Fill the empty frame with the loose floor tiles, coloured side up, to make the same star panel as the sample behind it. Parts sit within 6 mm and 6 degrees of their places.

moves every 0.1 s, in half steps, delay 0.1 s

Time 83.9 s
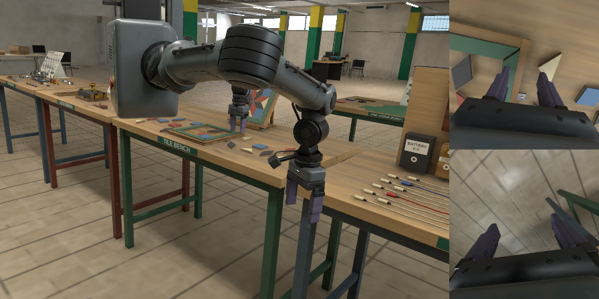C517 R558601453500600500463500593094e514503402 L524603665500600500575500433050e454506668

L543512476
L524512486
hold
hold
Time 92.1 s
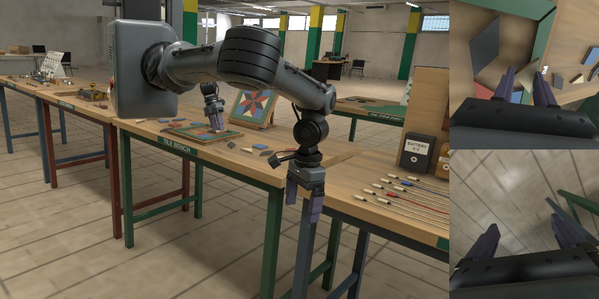C517 R557601453500600500463500593094e514503402 L499602664528592472566460436035e410514672

L495498497518500517500
L494500499520498521500
L494500499522498522500e548476504
L494502499520500521500
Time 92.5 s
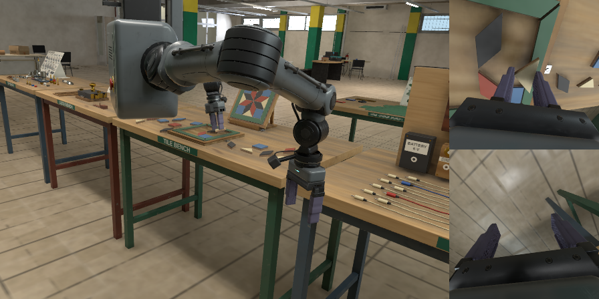C517 R557601453500600500463500593094e514503402 L498600663516597484570477432035e416512673

L496504500520500518500
L495508497514500515500
L497512498510500510500
L497512501506500506500
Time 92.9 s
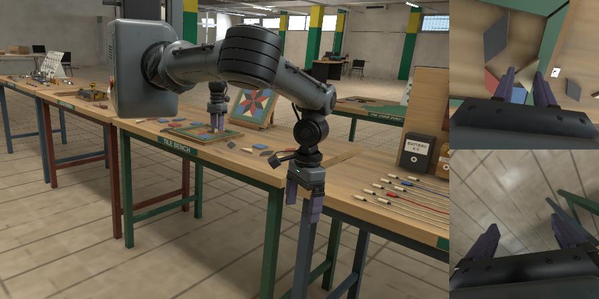C517 R557601453500600500463500593094e514503402 L497602663502600498572497431035e428508673

hold
L500500500
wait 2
L500502500
L500506500
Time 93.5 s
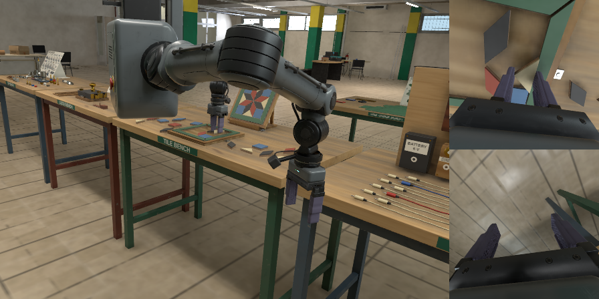C517 R557601453500600500463500593094e514503402 L497603663500600500572500431035e429508673

L500512500
L500512500
L500510500
L501508498
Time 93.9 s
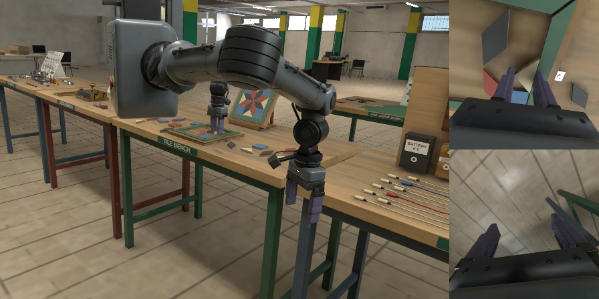C517 R557601453500600500463500593094e514503402 L497605663500600500572500431035e429509673

hold
hold
hold
L499500502500498500532
hold
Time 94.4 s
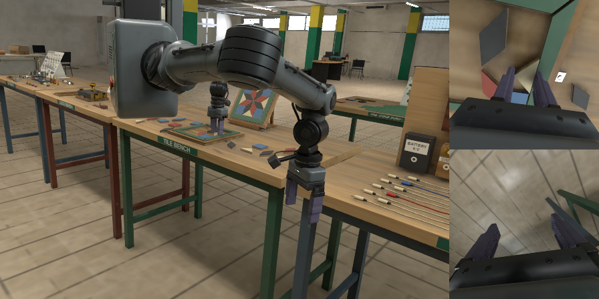C517 R557601453500600500463500593094e514503402 L497606663500600500572500431035e430509673

L500500500500500500500
hold
hold
hold
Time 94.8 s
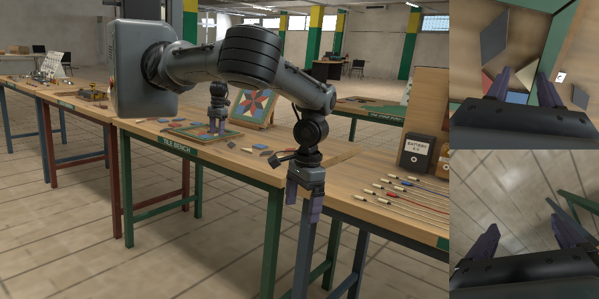C517 R557601453500600500463500593094e514503402 L497606663501600500572500431056e430509673

hold
hold
L500494500
L500484500
L512482491
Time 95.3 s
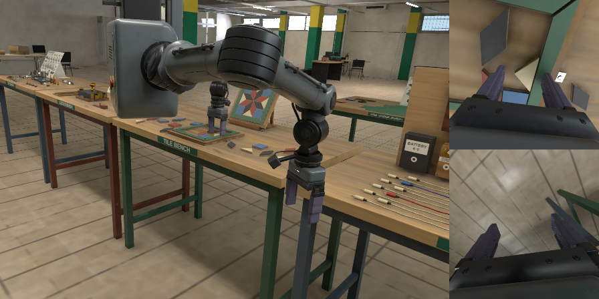C517 R557601453500600500463500593094e514503402 L497606663500600500572500431067e430509673

L534488476
L562496459
L587498443e598480481
L599498434
